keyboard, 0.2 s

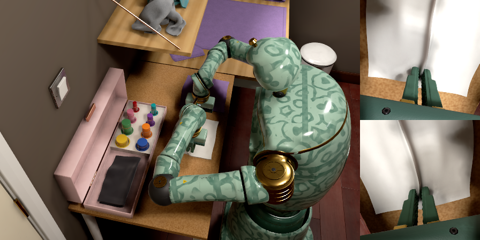R 96 1097 931, -1 100 -8, -97 0 24, 9. L 60 1097 783, 0 100 6, 97 1 -24, 7. Base. Camera 1113, 1 76 65, 100 -2 0

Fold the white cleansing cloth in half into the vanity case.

R> x1
